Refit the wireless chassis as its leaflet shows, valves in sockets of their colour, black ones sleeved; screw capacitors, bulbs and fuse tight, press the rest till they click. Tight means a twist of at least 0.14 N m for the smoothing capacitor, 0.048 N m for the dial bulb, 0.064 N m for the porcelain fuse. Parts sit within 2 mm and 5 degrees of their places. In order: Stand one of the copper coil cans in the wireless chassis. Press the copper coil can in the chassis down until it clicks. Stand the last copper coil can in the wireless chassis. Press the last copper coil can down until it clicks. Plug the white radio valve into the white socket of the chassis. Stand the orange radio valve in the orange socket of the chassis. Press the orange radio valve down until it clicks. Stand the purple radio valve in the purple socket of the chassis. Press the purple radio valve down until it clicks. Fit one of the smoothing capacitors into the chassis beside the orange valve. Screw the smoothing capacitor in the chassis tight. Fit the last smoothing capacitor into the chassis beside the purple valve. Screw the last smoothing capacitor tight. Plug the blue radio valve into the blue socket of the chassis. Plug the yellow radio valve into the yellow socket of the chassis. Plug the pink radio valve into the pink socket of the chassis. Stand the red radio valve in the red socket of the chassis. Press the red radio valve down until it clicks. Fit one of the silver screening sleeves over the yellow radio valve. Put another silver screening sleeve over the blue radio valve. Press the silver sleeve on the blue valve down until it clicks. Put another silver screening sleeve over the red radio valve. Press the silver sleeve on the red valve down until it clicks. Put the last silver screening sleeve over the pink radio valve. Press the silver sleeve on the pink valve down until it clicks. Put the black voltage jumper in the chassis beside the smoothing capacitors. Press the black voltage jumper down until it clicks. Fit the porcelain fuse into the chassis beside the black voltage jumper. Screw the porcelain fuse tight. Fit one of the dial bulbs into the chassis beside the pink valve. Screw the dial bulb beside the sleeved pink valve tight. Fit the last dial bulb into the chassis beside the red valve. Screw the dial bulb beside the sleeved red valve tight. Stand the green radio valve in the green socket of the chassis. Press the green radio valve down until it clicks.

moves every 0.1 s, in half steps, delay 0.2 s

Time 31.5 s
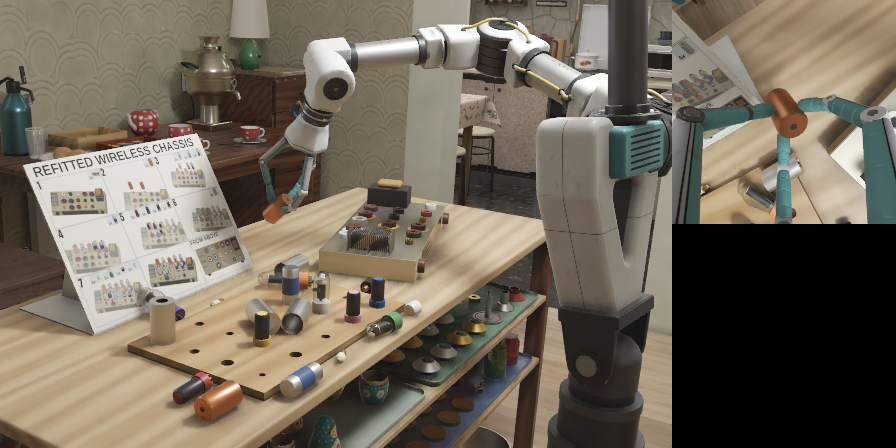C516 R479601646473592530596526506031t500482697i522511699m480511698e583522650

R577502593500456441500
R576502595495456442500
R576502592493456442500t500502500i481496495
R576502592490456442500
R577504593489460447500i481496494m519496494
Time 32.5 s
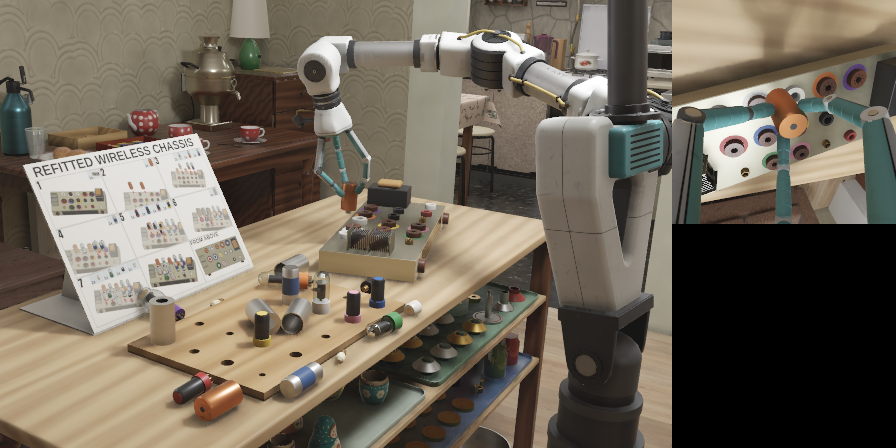C516 R513603684526594521575466556031t500482697i522511699m480511698e582528652

R513508512
hold
hold
hold
R501508496501500499500
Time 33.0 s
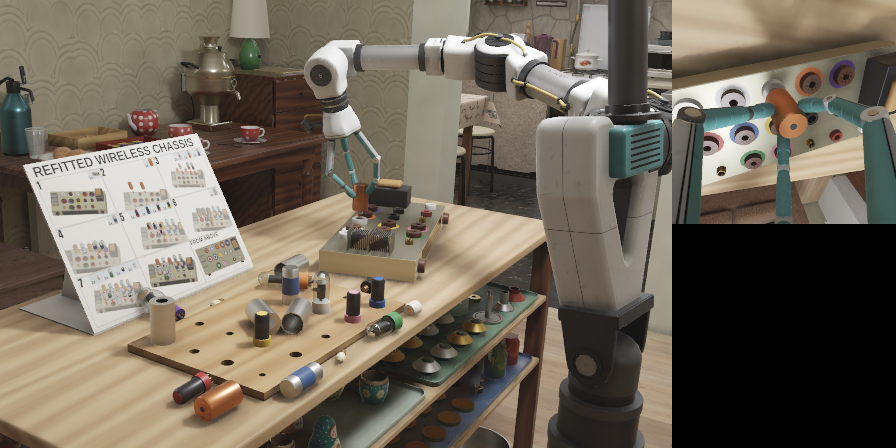C516 R517604688528594521574465558031t500482697i522511699m480511698e584529653

R501514496
R500520497503500500500
R500522497503500500500
R500520497
R500518497
R500512497
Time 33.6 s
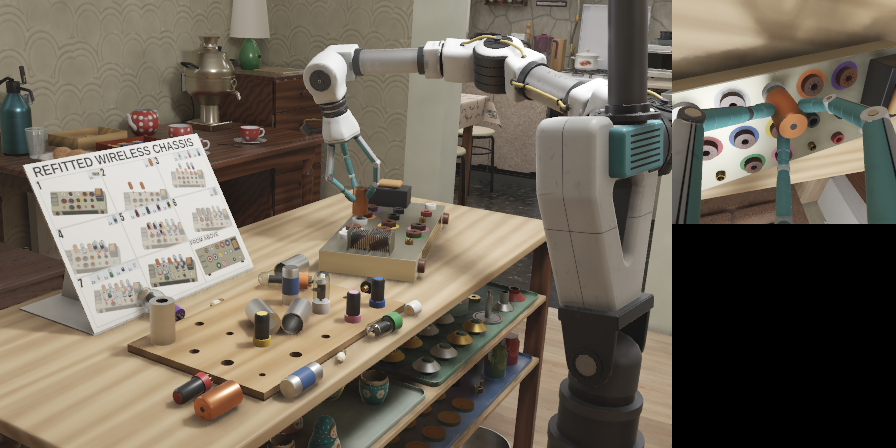C516 R517607688529593522574464557031t500482697i522511699m480511698e583531653

Ri481497495
hold
Rt500501500
hold
Rt500501499m518498495
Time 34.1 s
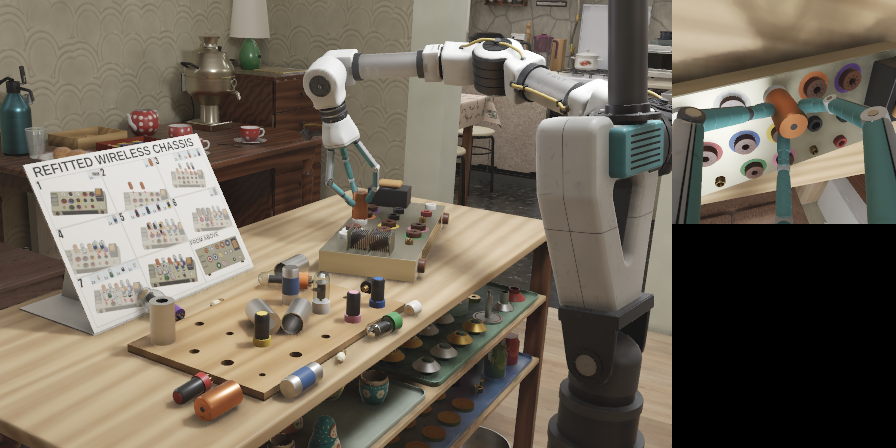C516 R517609688529593522574464557031t500482697i522512699m480511698e583531653

Rt500501500i490498498m509499498
Rt500501500i500500501m500500501
Rt500499500i501500500m499500500
Rt500498500i501501500m499501500
Rt500497500i501501499m499501499
R503502497t500497500i502502499m498502499
Rt500491501i505504500m494504500
Rt500490502m495503501
Rt500492502i502502501
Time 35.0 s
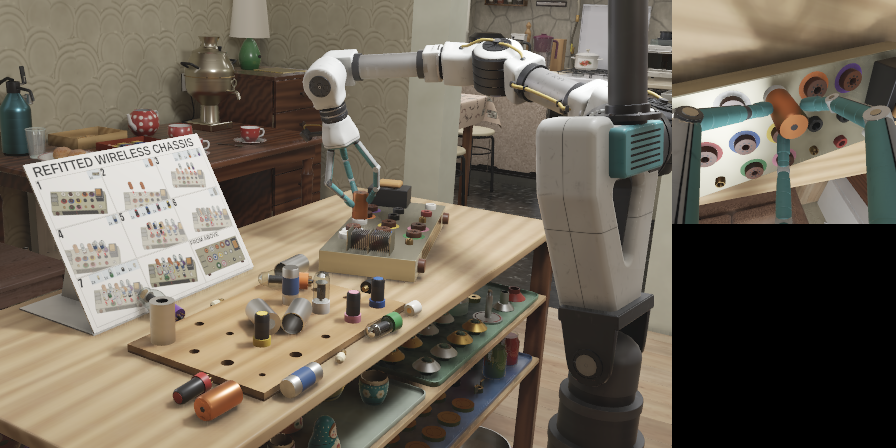C516 R517609688529593522574464557038t500478697i525514699m477513698e583532653

R500500497t500496501m499501501
R501500499497500503500
R503498500492500509500
R507496504487500518500t500503499i497498499m503498499
R513494506479500527500t500507499i491495498m509495498
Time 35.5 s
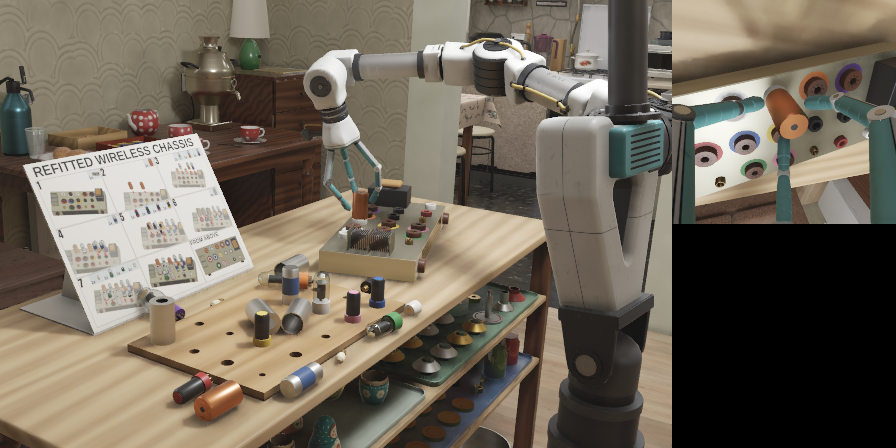C516 R517609688527594521574466558051t500468699i528516700m472516700e584532654

R515492508478500531500t500501500i498499500m502499500
R513492509477500528500t500509498i488493497m512493497e565506529
R510494507481500524500t500499501i502501501m498502501
R507496504485500519500m497502501
R504498501488500516500t500496502i505503502m494504502
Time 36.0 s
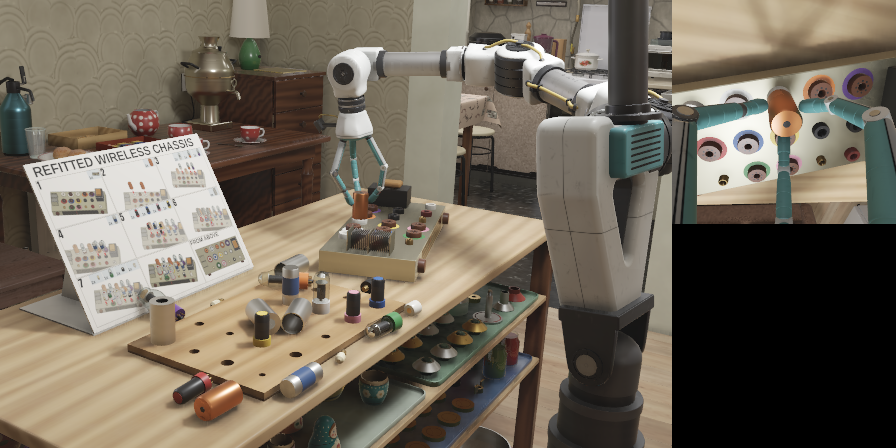C516 R518608689510599507578488561034t500476698i520511698m481511698e597533660

R506498500489500515500m497501501
R504498501492500512500m499500500
hold
Rm501500500
Rt500500499
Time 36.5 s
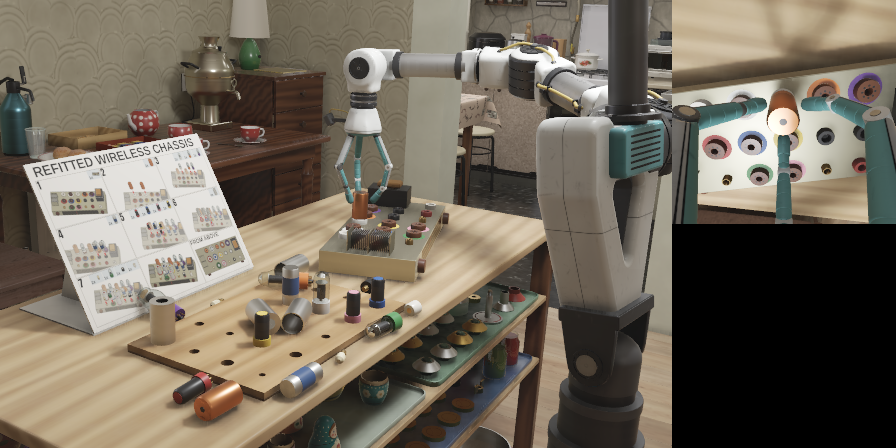C516 R518608689500600500579500562044t500471700i525514700m475514699e604534662

hold
Rt500506500i495497500m504497500
Rt500504500m504497500
Rt500505500i495497500m504497500
Rt500503499i496497499m504498499
Rt500510497i487493495m513493496
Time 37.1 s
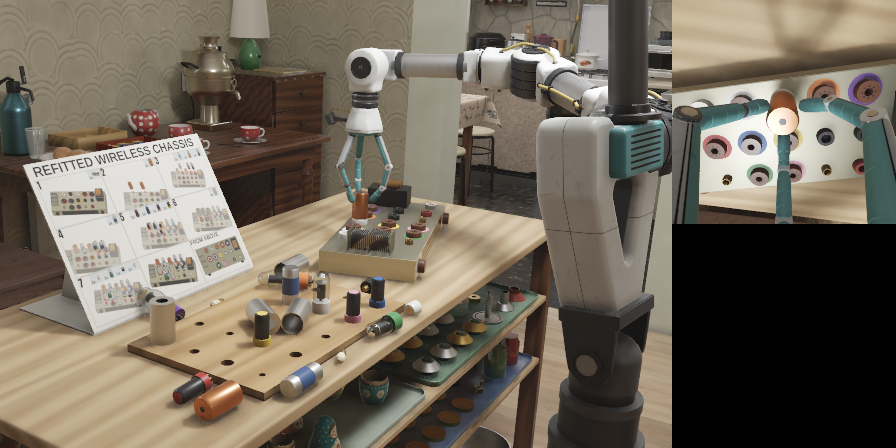C516 R518608689500600500579500561035t500476700i520512700m479512700e604534663

Rt500517494i479488491m521488491
R501504496t500526490i468482485m531482485
R501512496t500530489i463478482m537478482
R501520496t500529489i463477481m537478481
R500526497i463477481m537477481
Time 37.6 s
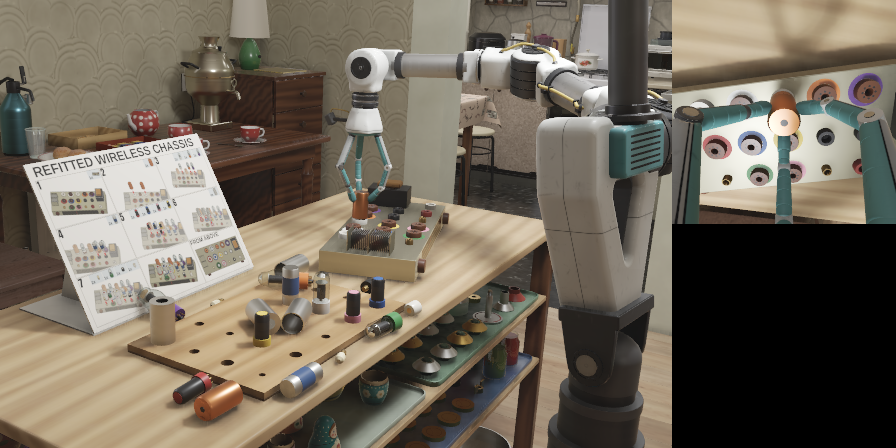C516 R518608689500600500579500562029t500479698i518511699m482511698e604535663

R501528499
R501528499i463478482
hold
hold
R501516499
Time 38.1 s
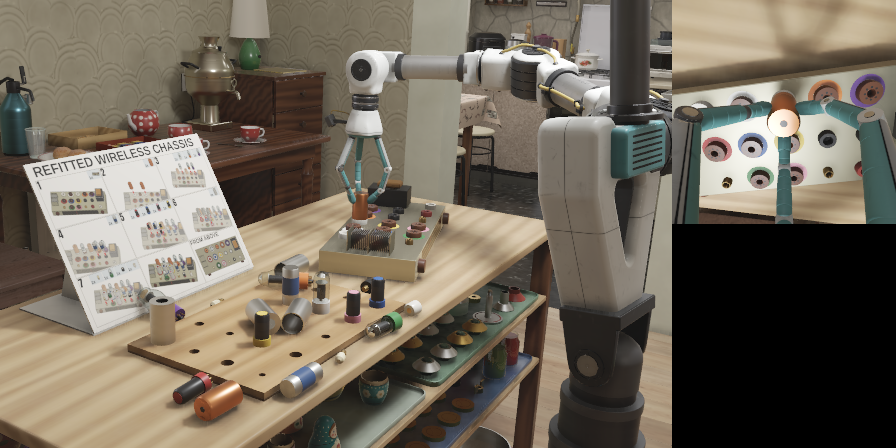C516 R518609689499600500579500561029t500479698i517510698m482511698e604535663

R501508499
R501500499
R501492499
R503492497
hold
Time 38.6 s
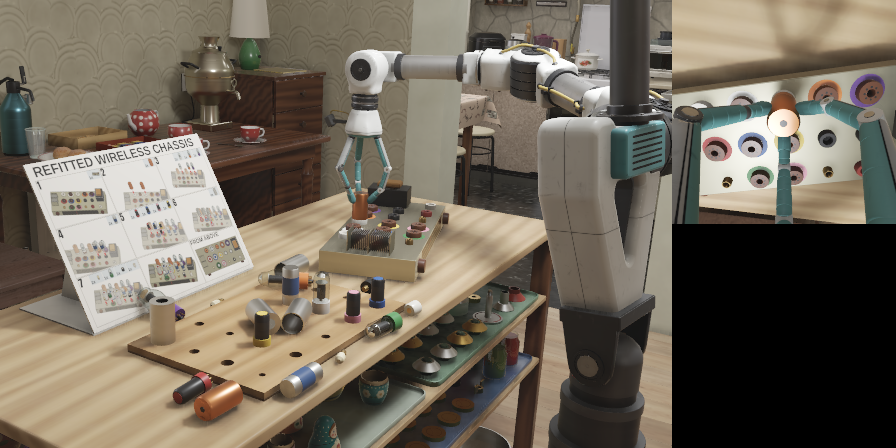C516 R518609689500600500579500561029t500479698i517510698m482511698e604535663

hold
R503498497i464479483m537479483
R503502497t500522493i473484489m528484489
Rt500508498i490495497m510494497
R501504499t500499500i501500500m499500500
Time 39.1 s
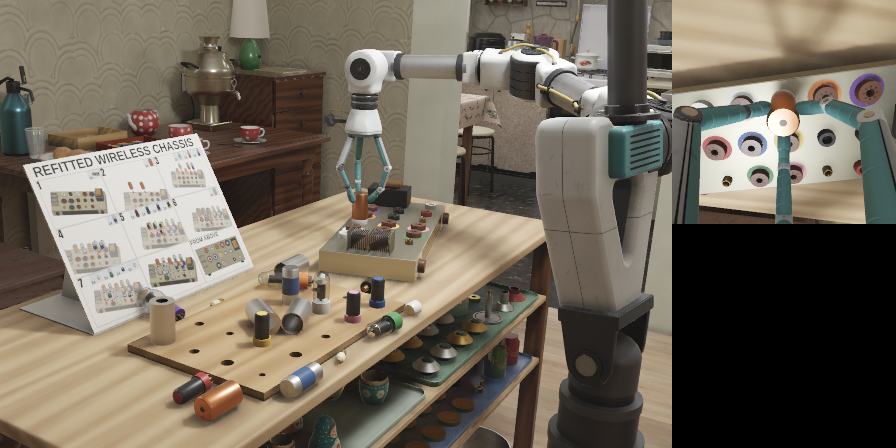C516 R518609689500600500579500561029t500478698i517510698m482510698e604535663

R501504499t500499500i501501500
Rt500499500i501501500m499501500
Rt500499500i501501500m499501500
Rt500498500i502501500m498502500
hold
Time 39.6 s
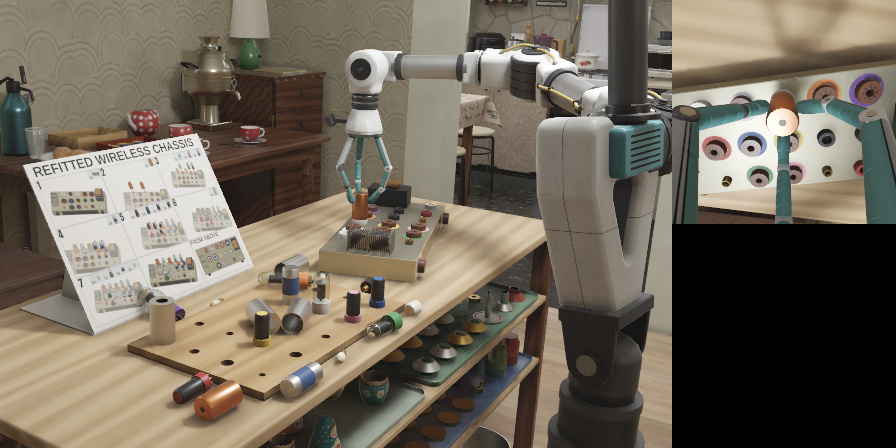C516 R518609689500600500579500561034t500475698i519511698m480511699e604535663

hold
Rt500499500i503502500m498501500
R501498496m498501500
R501486496t500498501i503502501m497501501
R500470497i502501501
R500454497
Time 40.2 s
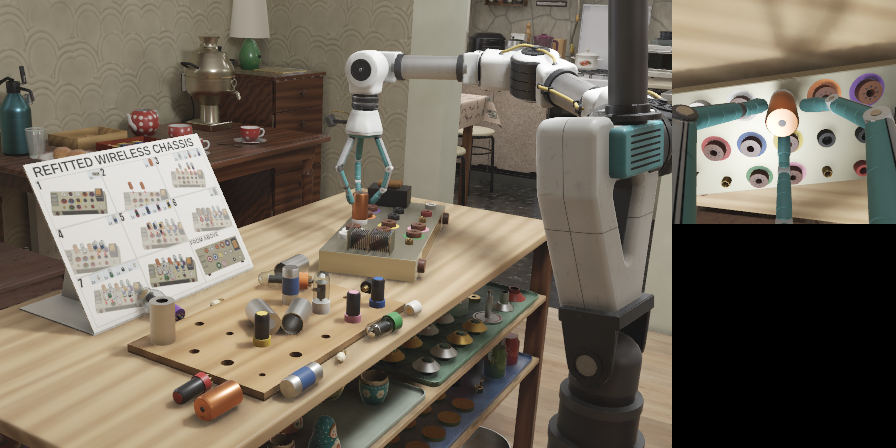C516 R518609689500600500579500561042t500472699i524514699m476514699e604535663

R500444497t500499500
R501448496
R501456496
R501472496
R500486497
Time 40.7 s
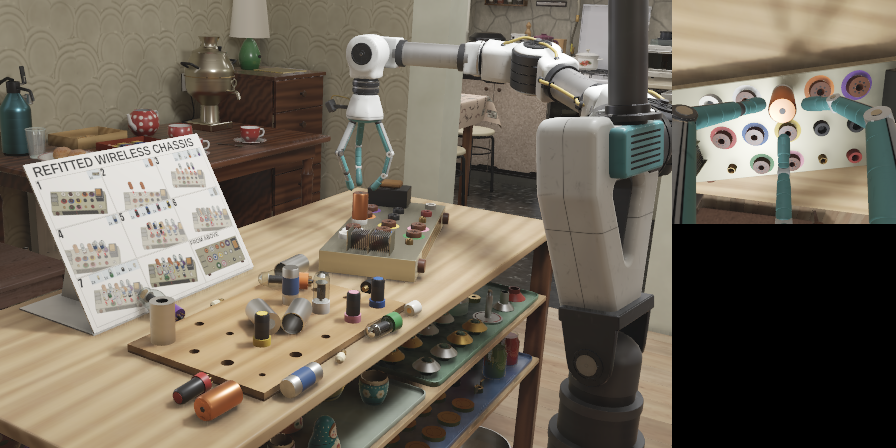C516 R518599689500600500579500562045t500470699i525514700m475514700e604531662

hold
hold
hold
hold
B499506500
B497516500
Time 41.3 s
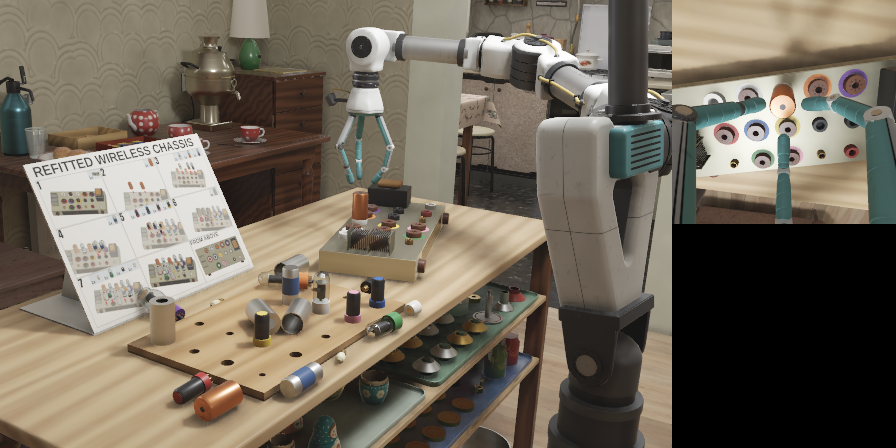C516 R518597689500600500579500561045t500470699i525514700m475514700e604530662

B494529500
B492540500
B491550500
B490558500
B488563500
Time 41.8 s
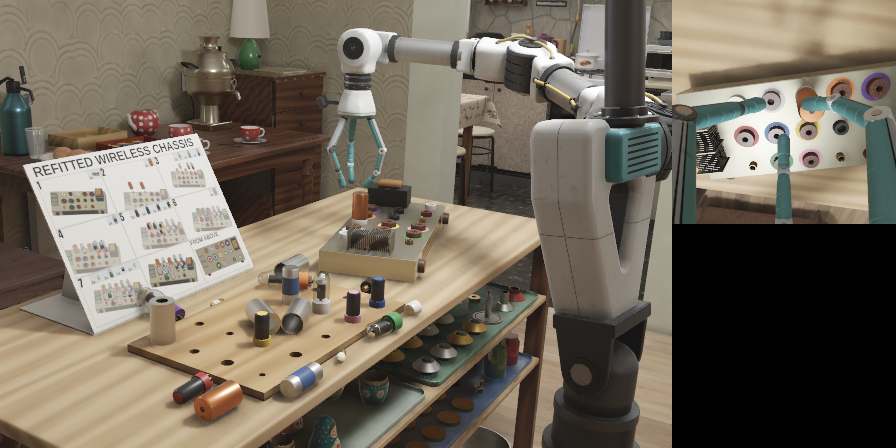C516 R510597676500600500579500562046t500470699i525514700m475514700e594530647

B487565500
B488565500
B488564500
B488561500
B489555500
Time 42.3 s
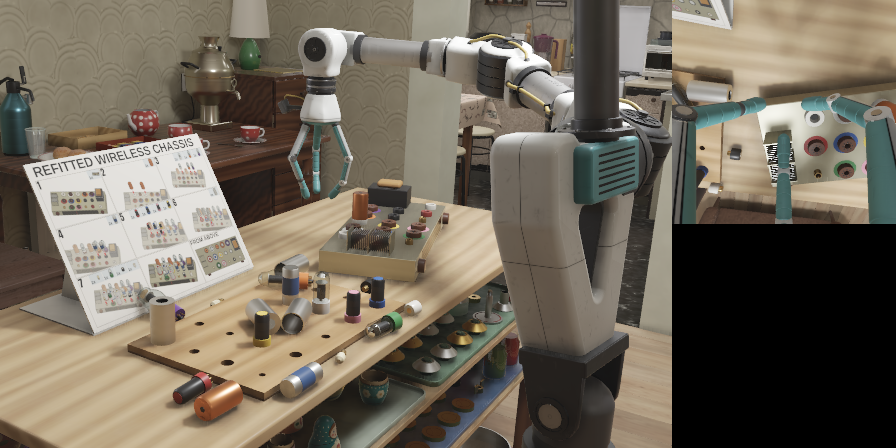C516 R491597646500600500579500562046t500470699i525514700m475514700e577530618

B491547500
B493537500
B495527500
B498515500
hold
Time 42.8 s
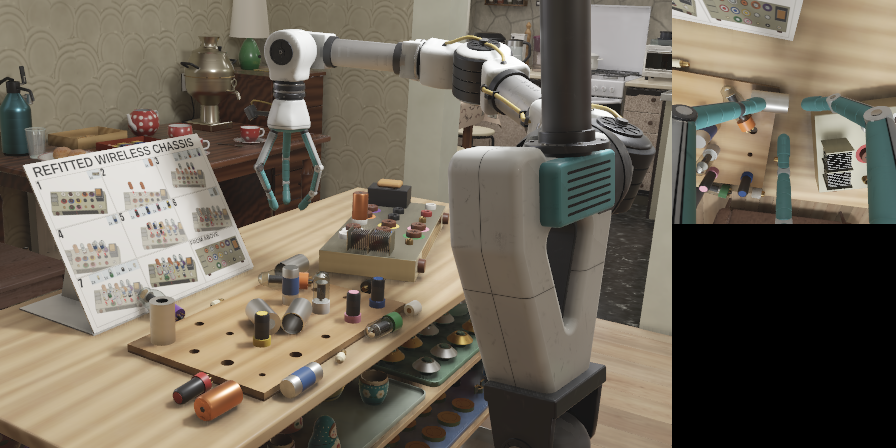C516 R479597626500600500579500561046t500470699i525514700m475514700e566530598

hold
hold
hold
hold
hold
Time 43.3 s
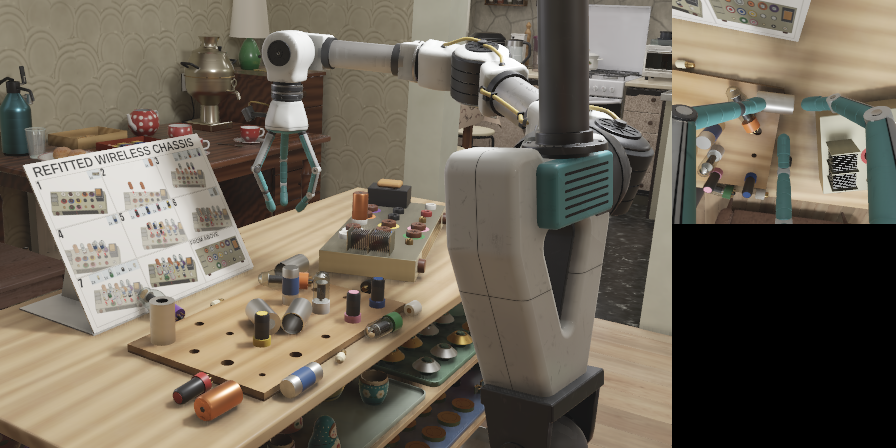C516 R480597626500600500579500561046t500470699i525514700m475514700e565530598

hold
hold
hold
hold
R499492483
R497486465500498500500
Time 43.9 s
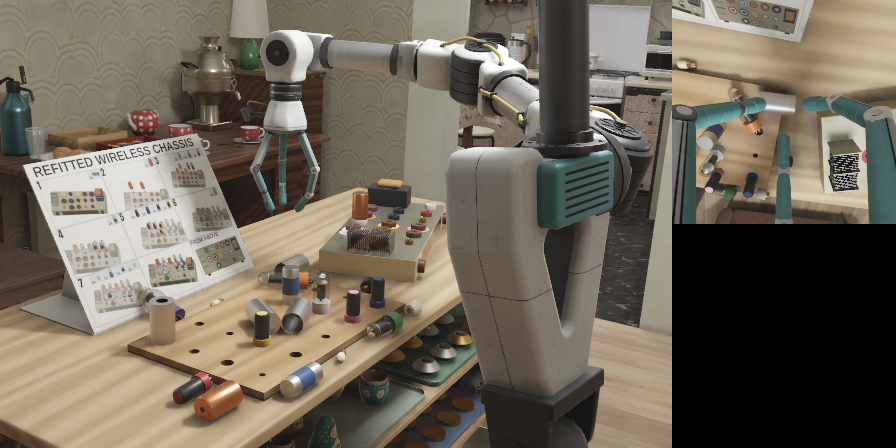C516 R479597625500600500579500561046t500470699i525514700m475514700e564530597

R493486432500492500500
R490490403500484500500t500499500i502501500m499501500
R486498375500470500500
R485504355500456500500t500498500m498502500
R484510346500442500500i501501500
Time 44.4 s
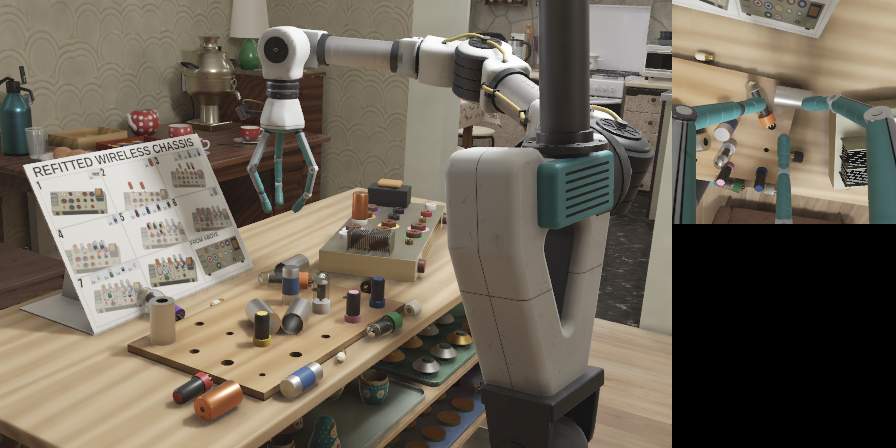C516 R477595612500600500574500567048t500470699i526515700m474515700e566528597

R484514346499434499500t500498500i502501500m498501500
R485514349499430499500e474494490
R485516352499428499500t500498500i502501500m498501500
R485516352499428499500
R486516351499428499500t500498500i502501500m498501500
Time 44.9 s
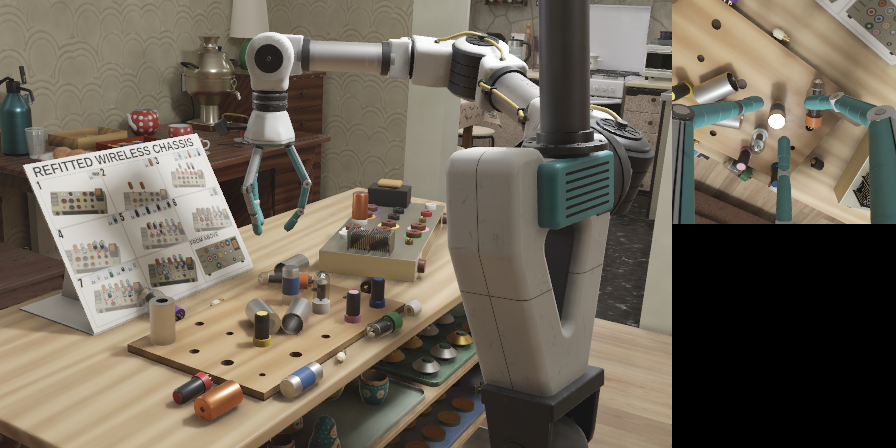C516 R474597582500600501538499592053t500467699i529516700m472516700e562527596

R484518349499428499500
R485520352499428501500t500498500i502501500m498501500
R485524352499428501500e437500471
R485526352499428501500t500498500i502501500m498501500
R485530352499428499500
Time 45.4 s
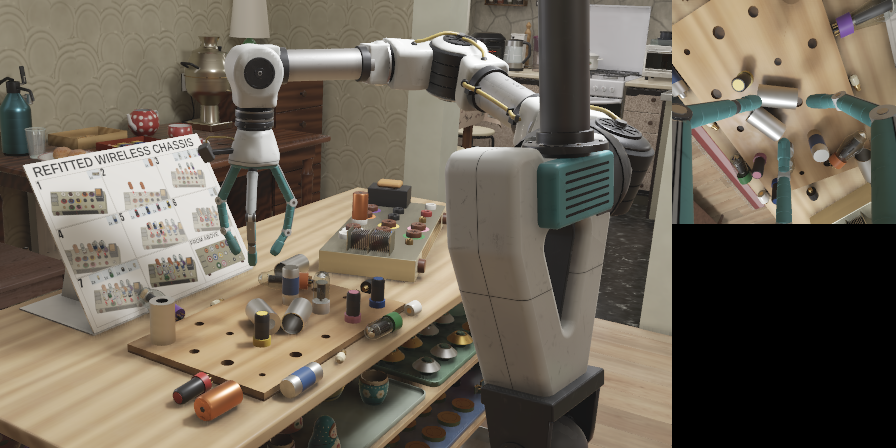C516 R471601553500600501488499599058t500465699i531518700m469518700e550528591

R483534354499428499500t500498500i502501500m498501500
R485538355499428499500
R486540356500428500500t500498500i502501500m498501500
R486546353500432500500i501501500
R485550355500440500500e415518430
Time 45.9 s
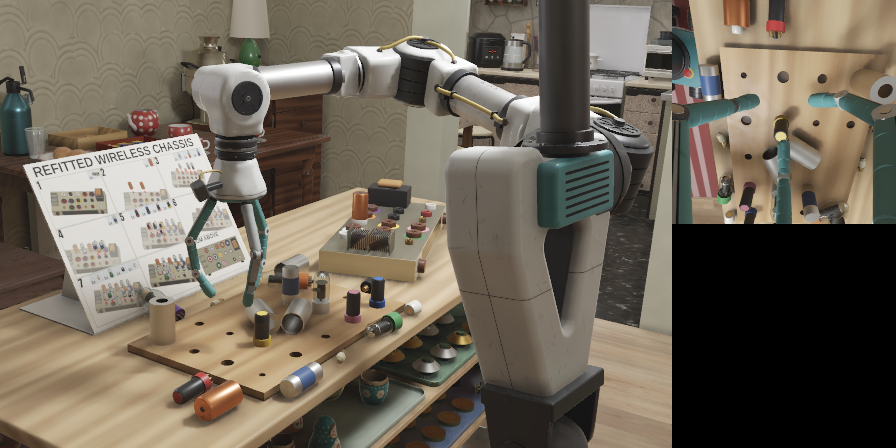C516 R467608524500600500441500581063t500462699i533519699m467519700e533530582

R485552366499454501500
R488550385499468501500
R492544413
R495538437
R498526463
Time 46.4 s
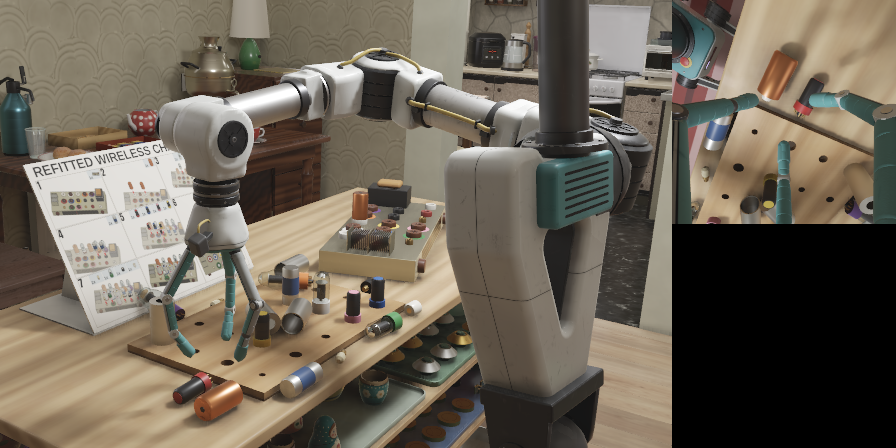C516 R464617498500600501419500559064t500461699i533519699m466519700e518535568

R499514480500498500500
hold
hold
hold
hold
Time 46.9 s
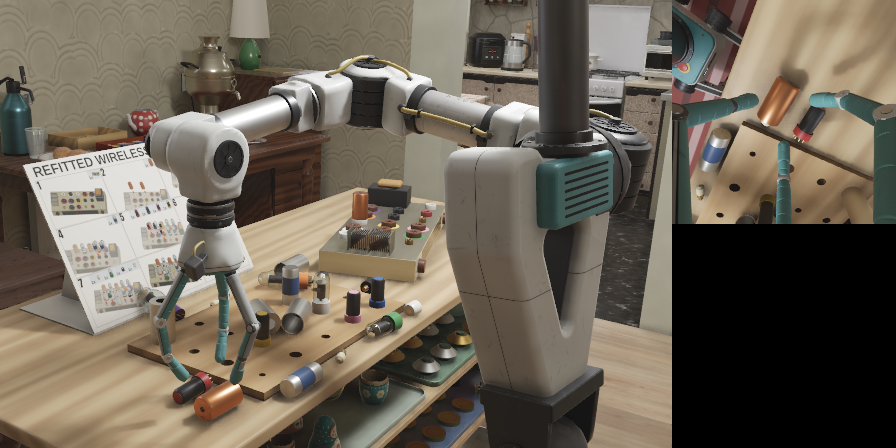C516 R464620494500600500418500557064t500461699i533519699m466519700e515536565

hold
R498502496
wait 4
R501520499
R503536500
R504552501
R503554500
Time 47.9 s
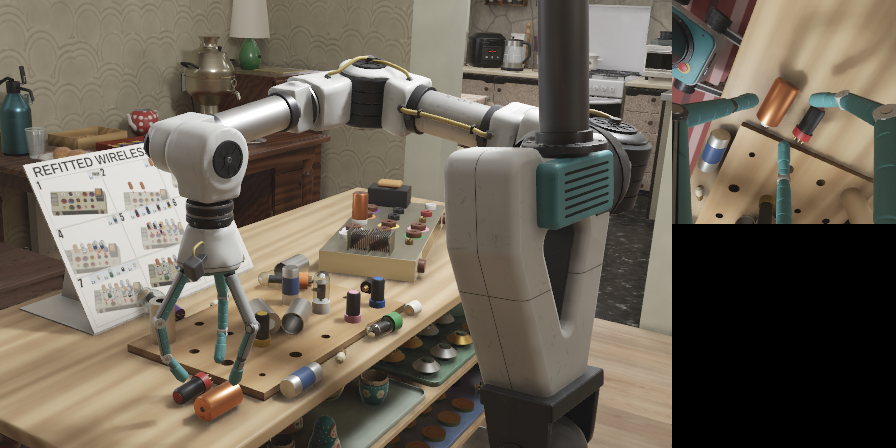C516 R464621494500600500418500557064t500461699i533519699m466519700e515538565

R503548500
R500538497
R500526497
hold
hold
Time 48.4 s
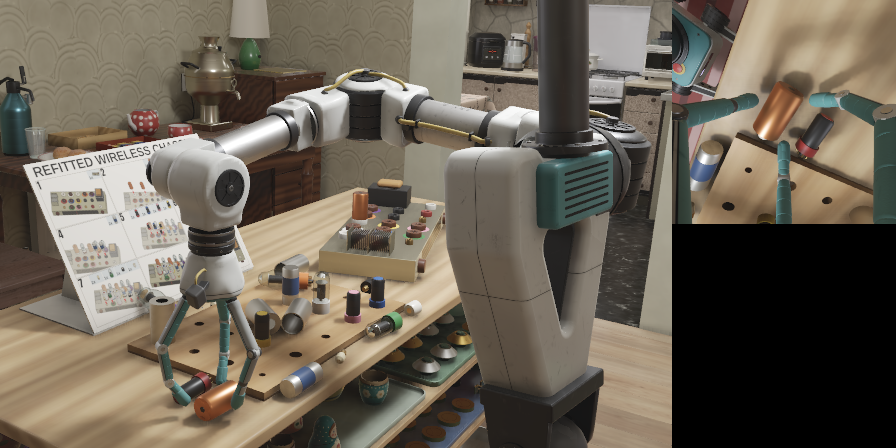C516 R464630494500600500418500557064t500461699i533519699m466519700e514542565

hold
Rt500502500i498499500m503499500
Rt500508500i493496500m507496500
Rt500512500i490494500m510494500
Rt500511500i490494500m510494500
Rt500502500i497498499m504498499
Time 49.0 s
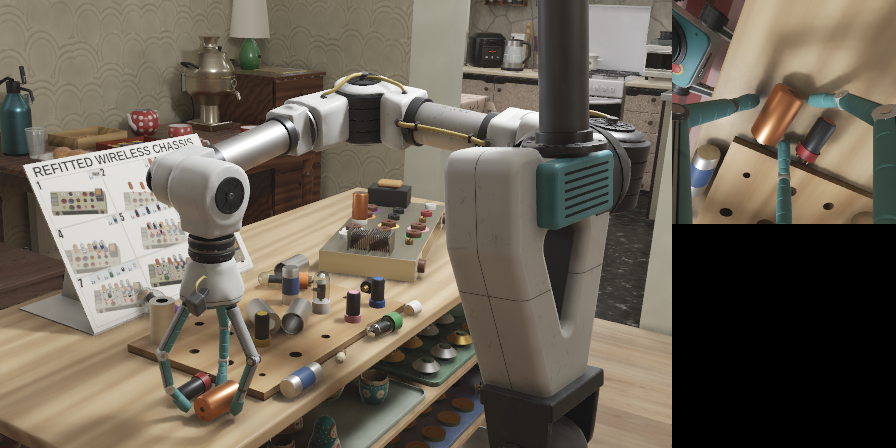C516 R464632494500600500418500557055t500467699i529517700m471517700e514543565

Rt500505498i494496497m506495497
Rt500507497i494495497m506494497
Rt500511497i492493498m507493498
R501500499i494493499
R501490499t500509499i495493499
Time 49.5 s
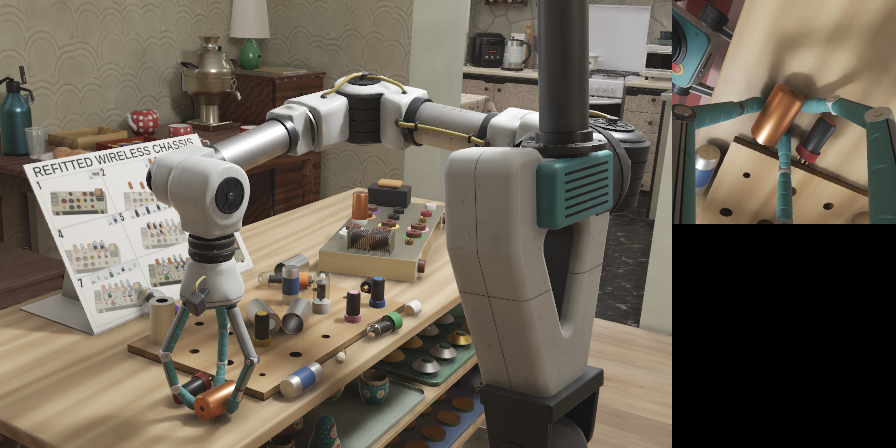C516 R464632494500600500418500557042t500470699i522515698m478514698e514543565

R500480497i496493499m505493499
R500464497
R500454497
R500450497i497493499m503493499
R500452497
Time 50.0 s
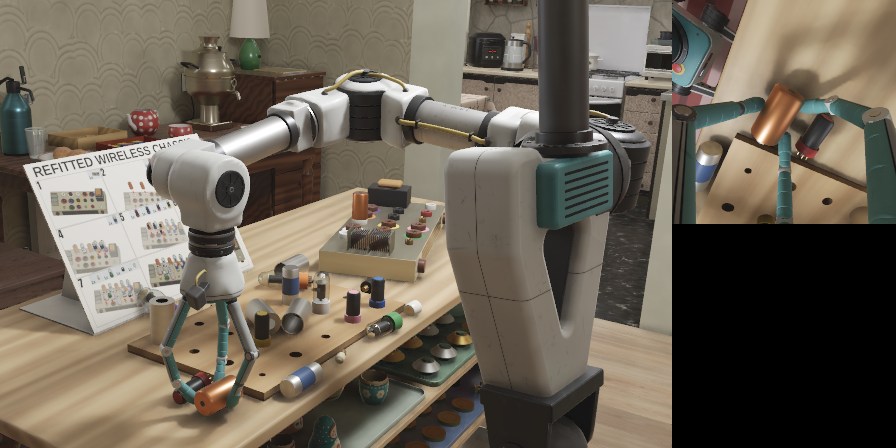C516 R464628494500600500418500557041t500470699i522514699m479514699e515540565

R501468499499500499500
hold
R500496497i497492499m502492499
R500500497500500500500
hold
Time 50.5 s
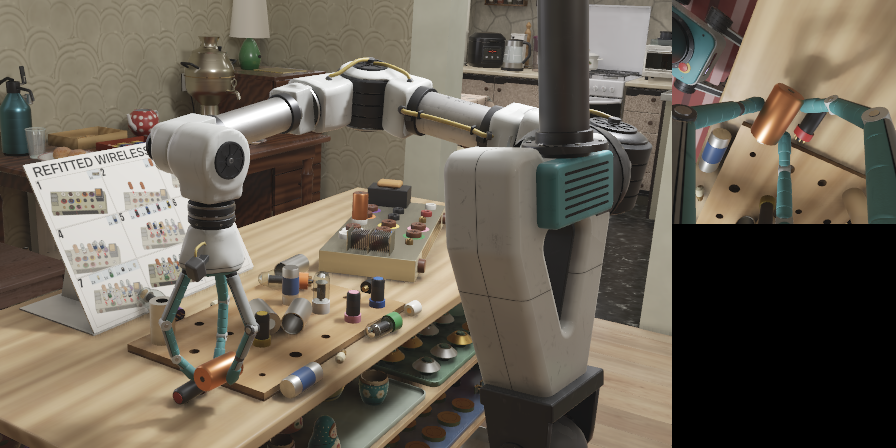C516 R464620494500600500418500557042t500470699i522513699m478513699e516537566

hold
R503490503500508500500
R505482510500518500500
R507480517500534500500
R510486522500548500500e519476517
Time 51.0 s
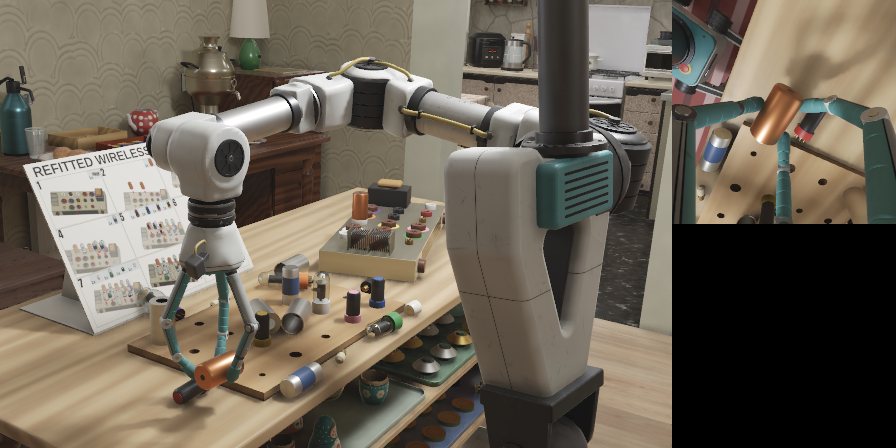C516 R465619495500600500420500560042t500469700i522513699m478513699e516537566

R510492525500560500500
R511498526500566500500
R510500525500570500500
R510502525501572499500
R510502525501574499500
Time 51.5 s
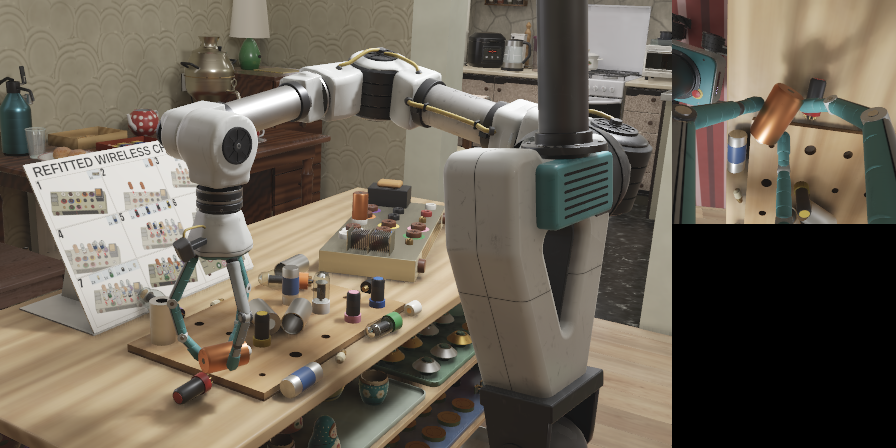C516 R466617499500600499445501584042t500469700i522513699m478513699e519534569

R510504525501574499500
R511504523500574500500
R511504523500574500500i498493498m502493498
R511504523500574500500
R511504523501574499500e521480513
